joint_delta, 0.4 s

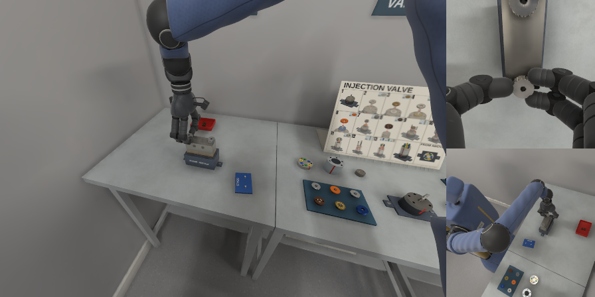R joints 130 5 -111 107 -61 33 28, 626 156 116, 0 0 -100, -96 27 0, 14, tips 0 -19 158, 15 17 160, -15 17 159. Torso joints 504. Base. Head 3 40. Camera 141 3 479, 76 4 -65, 5 -100 0

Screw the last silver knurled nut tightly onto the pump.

R475511532501460484911486t500508496i500494498m500496499 T499 B500500500 E501500
